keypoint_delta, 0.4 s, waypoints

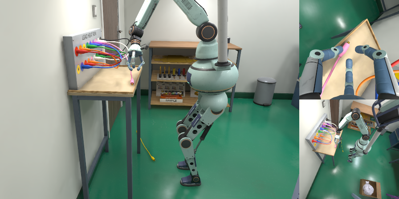R -89 325 1384, -1 80 -60, -92 -25 -31, 33, tips 0 -25 146, 22 12 147, -21 12 147. Base. Camera 1245, 1 36 93, 100 -1 0

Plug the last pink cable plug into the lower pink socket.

R479549479516509523518504499t500500500i500500500m500500500 B500500500
